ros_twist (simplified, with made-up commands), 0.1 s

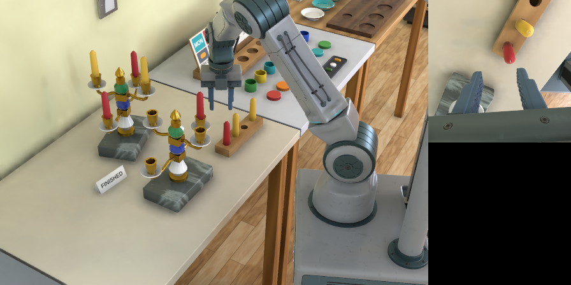R 390 -330 166, 0 0 -100, -99 -13 0, 41. Base. Camera 233 1153 1153, 9 -79 -60, -99 -11 -1

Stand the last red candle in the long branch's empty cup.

twist: {linear: {x: -0.034, y: -0.006, z: -0.079}, angular: {x: 0.03, y: -0.01, z: 0.00}}
gripper: {position: 0.041}
cmd_vel: {linear: {x: 0.000, y: 0.000}, angular: {z: 0.00}}
